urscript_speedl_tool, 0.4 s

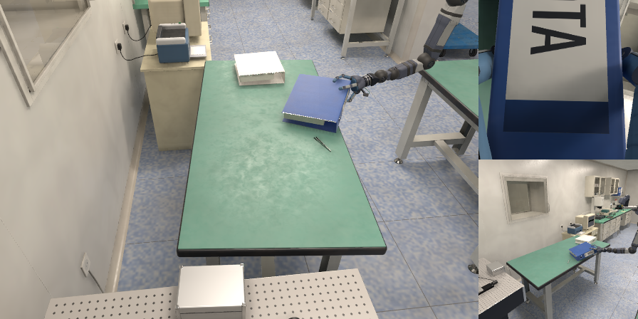R 530 942 1719, -95 21 -24, -30 -81 50, 98, tips 0 -60 146, 54 7 146, 5 54 146, -52 -7 146. Base. Camera 1049, 0 64 77, 100 0 0

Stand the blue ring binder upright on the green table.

speedl(in_tool([0.090, 0.136, 0.049, 0.34, -0.18, -0.55]), a=5)
rq_move(114)
set_thumb([0.000, 0.000, 0.000])
set_index([0.001, -0.012, -0.001])
set_middle([-0.007, 0.002, -0.001])
set_ring([0.002, 0.012, -0.004])
set_base([0.000, 0.000, 0.000])
